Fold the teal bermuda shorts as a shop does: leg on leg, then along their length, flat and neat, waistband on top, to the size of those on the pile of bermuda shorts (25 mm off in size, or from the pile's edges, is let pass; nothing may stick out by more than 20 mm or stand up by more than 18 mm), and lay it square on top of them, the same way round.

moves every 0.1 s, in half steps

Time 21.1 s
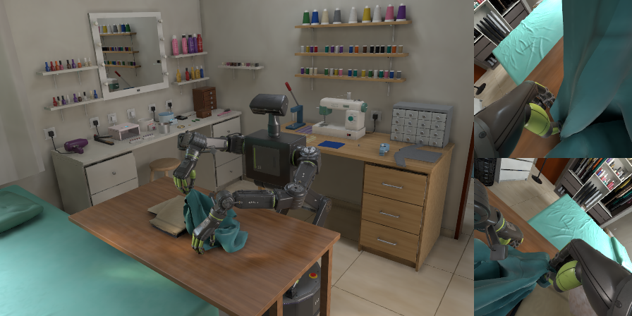C520 R442666609500600500445500417001t518533623i521551626m503547626r487547621l473549609e431638701 L458713578503599513590492543034t515479625i521430626m504430625r488429622l473428609e552672600

Lt500495500i500506500m500505500r500505500l500505500
Lt500495500i500506500m500505500r500505500l500505500
Lt500494500i500506500m500505500r500505500l500505500
Lt500494500i500506500m500505500r500505500l500505500
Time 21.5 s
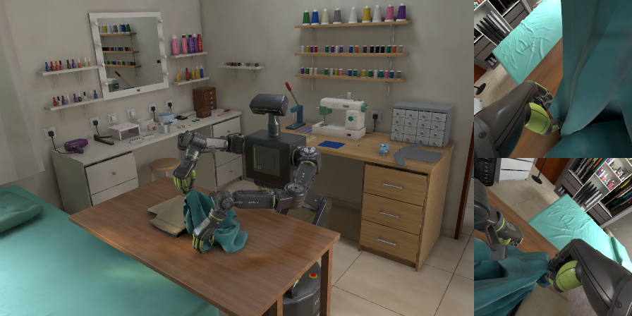C520 R442666609500600500445500417001t518533623i521551626m503547626r487547621l473549609e431638701 L458713578503599513590492543023t515475625i521436626m504436625r488435622l472434609e552672600

Lt500494500i500506500m500505500r500505500l500505500
Lt500494500i500506500m500505500r500505500l500505500
Lt500493500i500506500m500505500r500505500l500505500
Lt500493500i500507500m500505500r500505500l500505500
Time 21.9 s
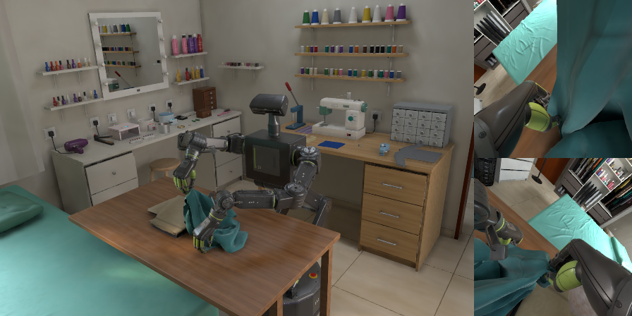C520 R442666609500600500445500417001t518533623i521551626m503547626r487547621l473549609e431638701 L458713578503599513590492543009t516467625i521444626m504442626r488442622l472441609e552672600

Lt499493499i500507499m500505500r500505500l500505500
Lt499493499i500507498m500506499r500506500l500505500
Lt499492499i500506498m500506499r500506500l500505500
Lm500506500r500506500l500505500
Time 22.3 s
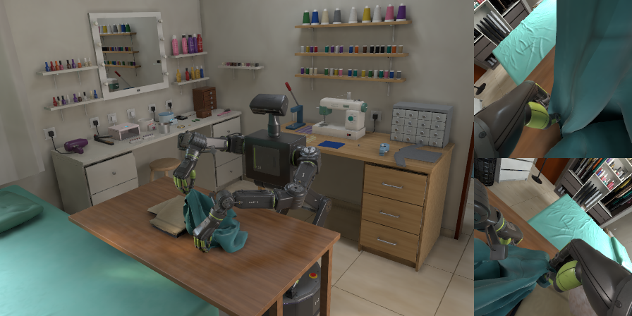C520 R442666609500600500445500417001t518533623i521551626m503547626r487547621l473549609e431638701 L458713578503599513590492543000t515463626i521449626m504448626r488448622l472447609e552672600

Lt500498499m500505500r500506500l500505500
Lt500496498i500503499
Lt502477492i499510496m500505497
Lt505461481i498518491m501508494
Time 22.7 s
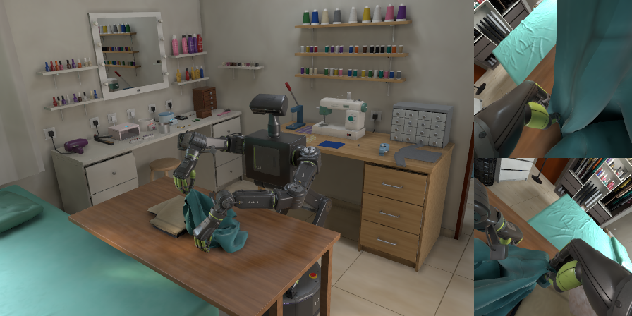C520 R442666609500600500445500417001t518533623i521551626m503547626r487547621l473549609e431638701 L458713578503599513590492543000t515462625i522449626m504451626r488453622l472451609e552672600

Lt507451470i496525486m501512492
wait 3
Li496527486
hold
L502500502
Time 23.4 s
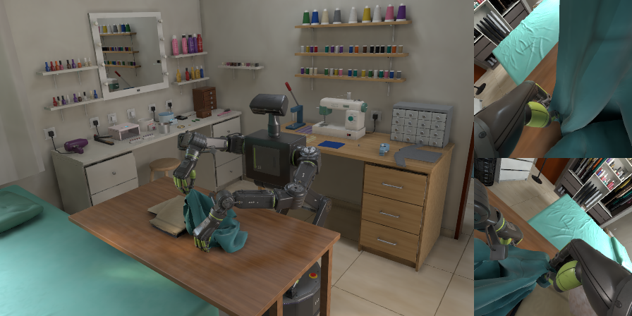C520 R442666609500600500445500417001t518533623i521551626m503547626r487547621l473549609e431638701 L458713578503599513590492543000t515459625i522448626m505451625r488453622l472451609e552672600

Lt507454471
Li496528485
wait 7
L502496502500498500500
L502492502
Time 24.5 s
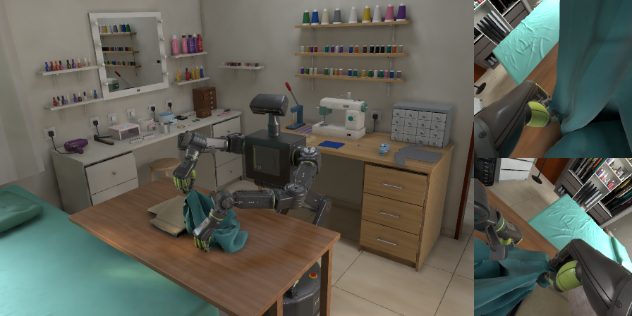C520 R442666609500600500445500417001t518533623i521551626m503547626r487547621l473549609e431638701 L458713578503599513590491544000t515459625i522448626m505450625r488453622l472451609e552672600

R502496502 L502484500498498502500
L504478500496496502500
R504494502 L506470499496496504500
R504492502 L508464499496494504500
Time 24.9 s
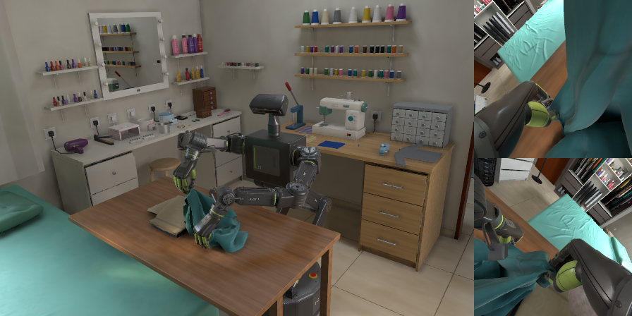C520 R442666609500600500445500417001t518533623i521551626m503547626r487547621l473549609e431638701 L458709577501599511589494546000t515459625i522448626m505451625r488453622l472451609e553670599

R504492500 L510460497496494504500e513478491
R504492500 L512458497496494504500
R506490501 L512456497496494504500
R506488501 L514454497496494504500
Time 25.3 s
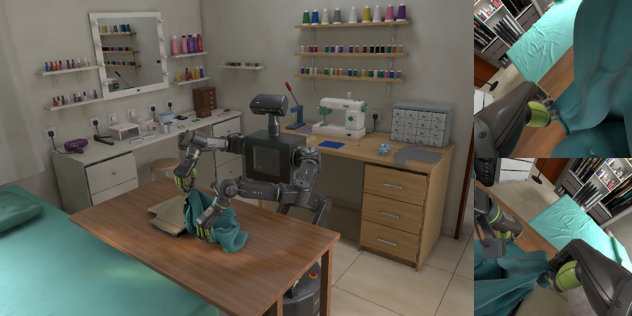C520 R443665609500600500445500417001t518533623i521551626m503547626r487547621l473549609e432638700 L461700576498600507586498550000t515459625i522448626m505451625r488453622l472451609e557666598

R506488501 L515452495496492504500
R506488501498502500500 L517452496496492502500
R506486499 L519452494496492502500
R508484499498502502500 L523450494498490502500
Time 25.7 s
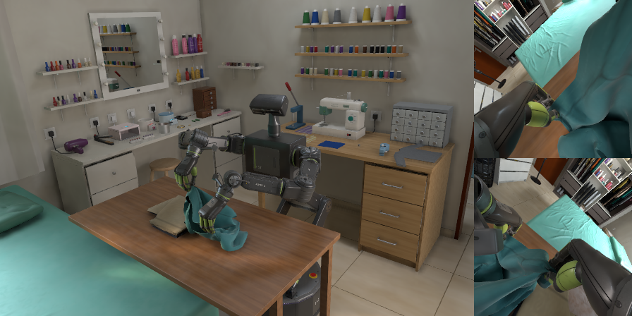C520 R444662608500600499444499417001t518533623i521551626m503547626r487547621l473549609e433636699 L464690575496600504583501556000t515459625i522448626m505451625r488453622l472451609e560662596

R508484499498502502500 L525448494498490500500
R508482501498502502500 L527448493496490500500
R508480499498504502500 L531448493496490500500
R510478499 L533446493498490500500
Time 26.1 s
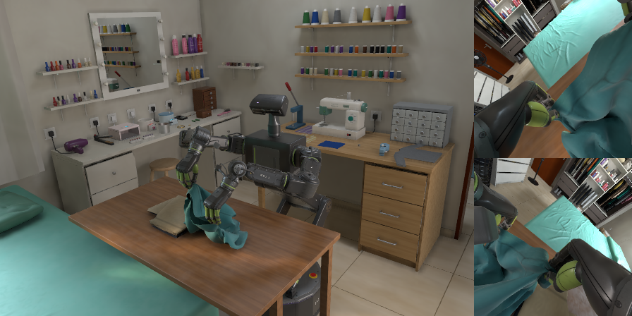C520 R445659608498600498442497419001t518533623i521551626m503547626r487547621l473549609e434634699 L470680573496600502578503562000t515459625i522448626m505451625r488453622l472451609e563657595

R510478497498502502500 L537444492498490500500
R510476497498502502500 L539444492496490502500
R510474497498502502500 L541444490496490502500e526472497
R512472497498502502500 L543444490496490500500e524470498
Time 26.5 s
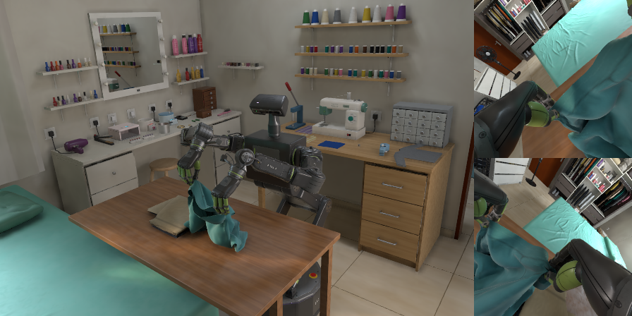C520 R447654607497600496441495420001t518533623i521551626m503547626r487547621l473549609e436632697 L478668570494600499573505568000t515458625i522448626m505451625r488453622l472451609e569652594

R512472497498504502500 L547442491498490500500m500512493e526470499
R512472497 L549438493498492500500
R513470495498502502500 L551438489496490500500
R515470495498502502500 L551440489496490500500
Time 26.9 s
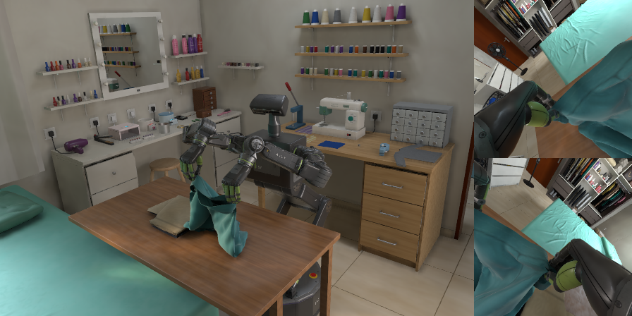C520 R450649605495600495439493421001t518533623i521551626m503548626r487547621l473549609e439628695 L489656567495600496568507573000t515458624i522448626m503452624r488453622l472451609e575646594

R513468495 L551440489498490500500t507454471
R512470497498502500500 L551442491498492500500
R510474497496502500500 L545450492498494500500
R508478499498502502500 L537458496498494500500
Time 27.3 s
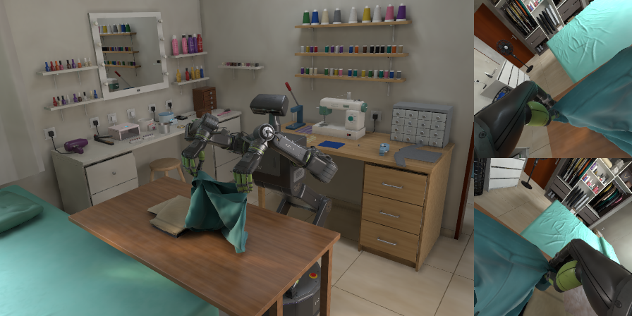C520 R453643604495600493438492422001t517533623i521551626m503548626r487547621l473549609e443625693 L499645565495600494564508576000t515458625i522447626m503452624r488453622l472451609e580641595

R506482499 L524470496498494500500
R504488500 L516478498
hold
R500496504
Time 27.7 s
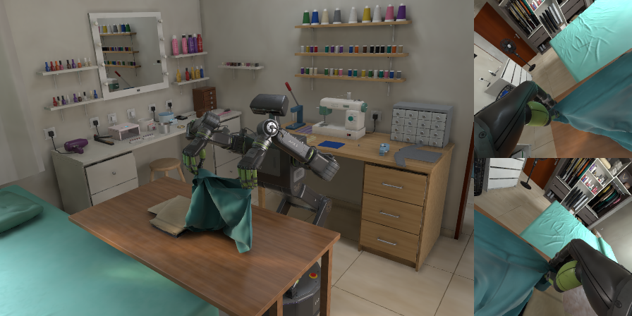C520 R453642603494600494438491422001t517533623i521551626m503548626r487547621l473549609e444624692 L502642564495600494562508578000t515458625i522447626m503452624r488453622l472451609e582639595

hold
hold
hold
hold
L500496504
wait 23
B500502500
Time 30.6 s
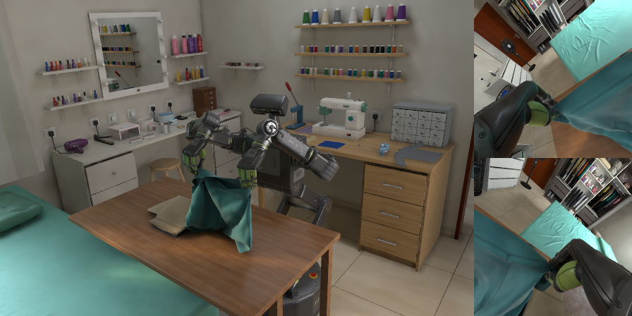C520 R453641603494600494438491422001t518533623i521551626m503548626r487547621l473549609e444624692 L502641564495600494562508578000t515458625i522447626m503452624r488453622l472451609e582639595

B500511500
B500525500
B500538499
L513500493 B500547499
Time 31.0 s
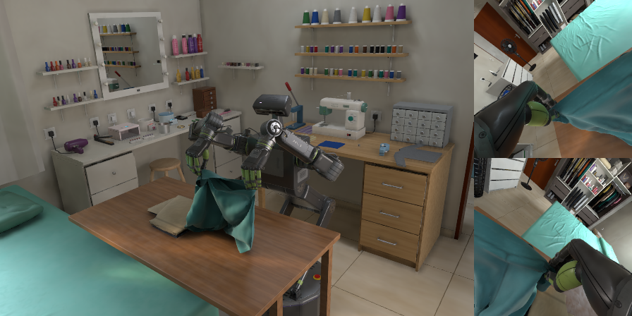C520 R459642599495600493438491422001t518533623i521551626m503548626r487547621l473549609e452624687 L508641559495600493563508578000t515458625i522447626m503452624r488453622l472451609e589639589

B500550500
B500546500
B500536500
B500521499
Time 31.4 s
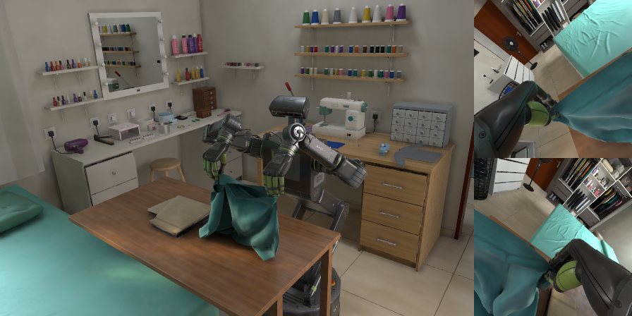C520 R477641585494600494438491422001t518533623i521551626m503548626r487547621l473549609e466624675 L525642545494600494562508578000t515458625i522447626m503452624r488453622l472451609e604639577

hold
hold
hold
hold
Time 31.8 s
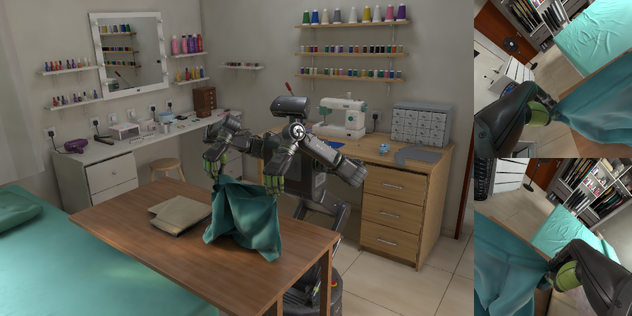C520 R475642586495600493438492422001t518533623i521551626m503548626r487547621l473549609e467624675 L524641546495600493563508577000t515458625i522447626m503452624r488453622l472451609e604639576

R511496495500500500500
hold
hold
hold
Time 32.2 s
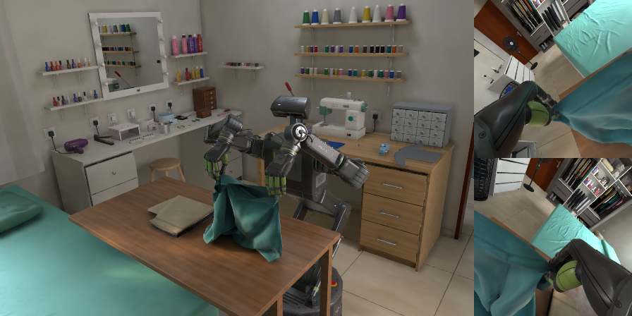C520 R477641584494600494438492422001t518533623i521551626m503548626r487547621l473549609e468624674 L525642545495600494563508578000t515458625i522447626m503452624r488453622l472451609e605639576

hold
hold
hold
hold
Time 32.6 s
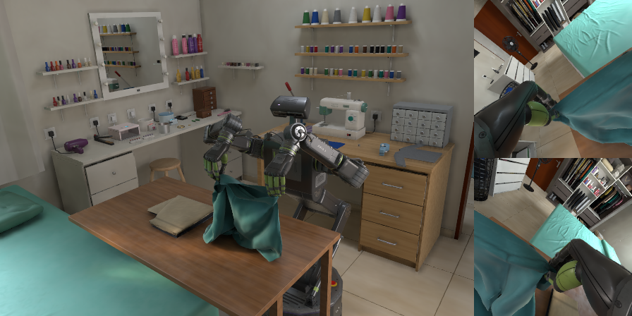C520 R476641585495600493438492422001t518533623i521551626m503548626r487547621l473549609e468624674 L525641545495600494563508577000t515458625i522447626m503452624r488453622l472451609e605639576

R498502502 L498502500
R496508498 L496508498
R493516493 L493518493
R491522491 L491526489
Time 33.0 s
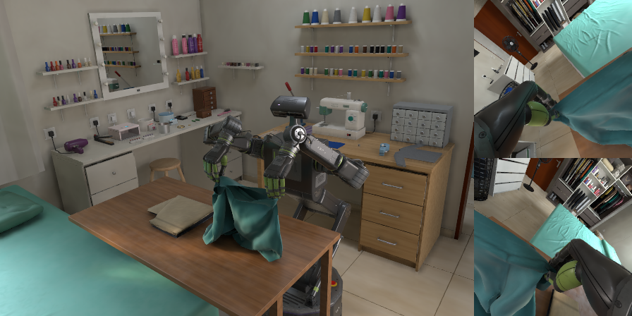C520 R476644583495600494438492422001t518533623i521551626m503548626r487547621l473549609e468625673 L524644544495600493563508577000t515458625i522447626m503452624r488453622l472451609e605641576

R487532487 L487534485
R485540484 L484540480
R486544482 L482546478
R484546482 L482548478
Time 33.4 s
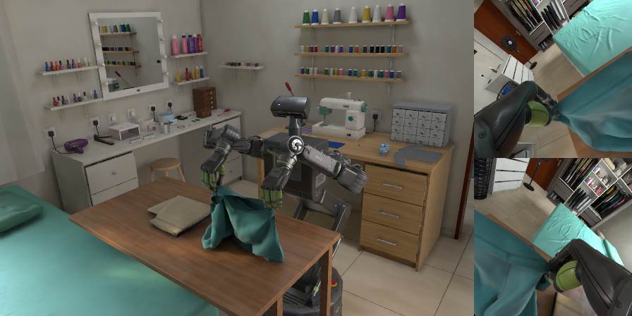C520 R473652580495600494438492422001t518533623i521551626m503548626r487547621l473549609e466629672 L521653540495600494563508577000t515458625i522447626m503452624r488453622l472451609e604645575

R484548482 L482550480
R486548482 L484550480
R486548482 L484550482
R483548484 L484550482
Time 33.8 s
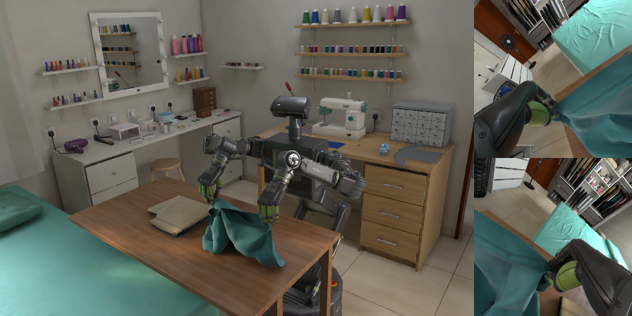C520 R470663575495600494438492422001t518533623i521551626m503548626r487547621l473549609e466635670 L518664535495600494563508577000t515458625i522447626m503452624r488453622l472451609e603651574

R485548484 L484552482
R485550486 L484552482e494520499
R485550486 L486552482e494518499
R485548486 L485552484
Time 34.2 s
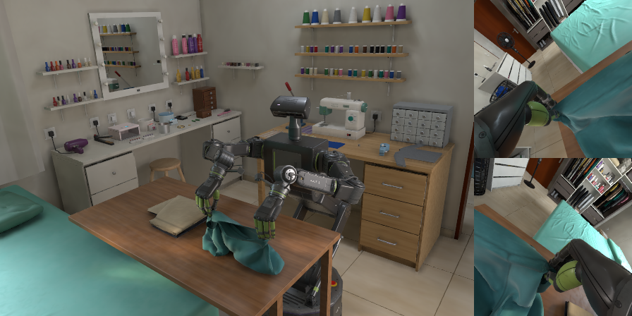C520 R467674571495600494438492422001t518533623i521551626m503548626r487547621l473549609e465641668 L514676530495600494563508577000t515458625i522447626m503452624r488453622l472451609e601656574

R487550487500496500500 L485552486
R487550487500494500500 L485552486
R487550489498492500500 L487552487498498500500
R487550489498490500500 L487554489
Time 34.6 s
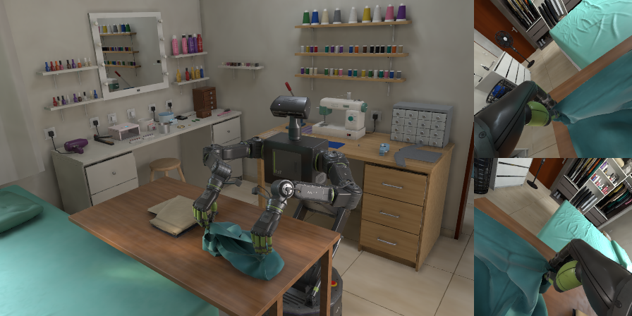C520 R464685568495600493441492420001t518533623i521551626m503548626r487547621l473549609e465647666 L511688527495600494563508577000t515458625i522447626m503452624r488453622l472451609e599661574

R485552488500490500500 L485556488
R487552489500490500500 L485554488
R491550491498490502500 L487552491
R491546493498490502500 L489550493
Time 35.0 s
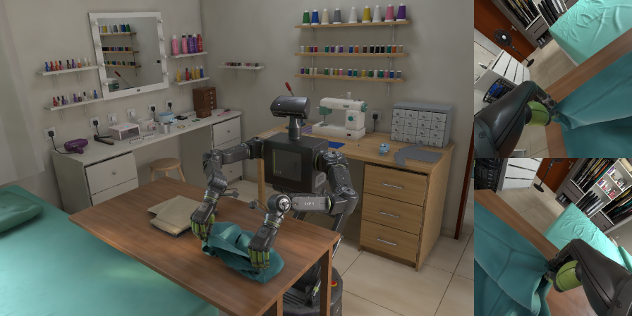C520 R461697564495600493447491416001t518534623i522551626m503548626r487547621l473549609e465654666 L508700524495600493563508578000t515458625i522447626m503452624r488453622l472451609e596667575

R493538493500492500500 L490540495
R494530495500494500500 L492532495
R498522498498494500500 L494522499
R496514500 L496514500e496500502
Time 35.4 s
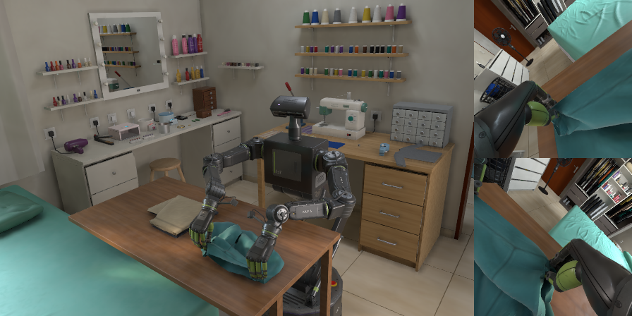C520 R460704563496600492452491413001t518534623i522552626m503547626r487547621l473549609e465658665 L506708522495600493563508577000t515458625i522447626m503452624r488453622l472451609e594670576

hold
hold
L502498502
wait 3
Rt503542477
Rt502534484i497480490m501495495r499507502l498506501
